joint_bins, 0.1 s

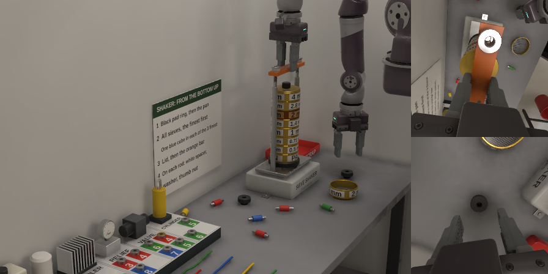R joints -11 43 68 74 3 -5 -123, 316 -141 83, 0 0 -100, 75 66 0, 56. L joints -24 30 21 88 0 40 -67, 454 12 358, 1 0 -100, -100 2 -1, 27. Torso joints 891. Base. Camera -358 1722 776, 51 -80 -32, -85 -53 -1

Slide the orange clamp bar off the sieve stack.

128 128 128 128 128 128 128 153 129 126 127 129 128 130 128 52 128 128 128 128
